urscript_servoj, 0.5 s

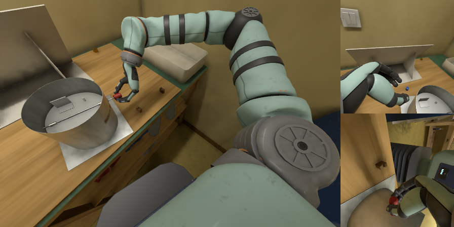R joints 101 61 -86 99 -58 81 -9, 458 -55 108, 15 77 -63, -93 -10 -34, 14, tips 13 25 105, 18 51 105, 3 52 106. L joints 120 111 -84 129 121 -58 103, 454 233 284, 11 -74 -66, -93 -31 20, 27, tips 12 -20 105, 17 -59 105, 3 -59 105. Torso joints 183. Base. Head -32 49. Camera 160 -41 435, 39 -35 -85, -52 -84 11
servoj([1.7637, 1.0614, -1.5054, 1.7292, -1.0134, 1.4135, -0.1491]) # right
rq_move(212) # right
set_thumb([0.013, 0.025, 0.105]) # right
set_index([0.018, 0.051, 0.105]) # right
set_middle([0.003, 0.052, 0.106]) # right
servoj([2.0956, 1.9351, -1.4713, 2.2513, 2.1122, -1.0161, 1.8014]) # left
rq_move(170) # left
set_thumb([0.012, -0.020, 0.105]) # left
set_index([0.017, -0.059, 0.105]) # left
set_middle([0.003, -0.059, 0.105]) # left
set_torso([0.183])
set_base([0.000, 0.000, 0.0000])
set_head([-0.5658, 0.8552])

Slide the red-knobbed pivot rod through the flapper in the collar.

servoj([1.7652, 1.0516, -1.5030, 1.7275, -1.0123, 1.4071, -0.1394]) # right
rq_move(255) # right
set_thumb([0.014, 0.030, 0.103]) # right
set_index([0.018, 0.049, 0.105]) # right
set_middle([0.004, 0.051, 0.105]) # right
servoj([2.0959, 1.9347, -1.4711, 2.2504, 2.1132, -1.0166, 1.8012]) # left
rq_move(172) # left
set_index([0.017, -0.060, 0.105]) # left
set_base([0.000, 0.000, 0.0001])
set_head([-0.5646, 0.8546])
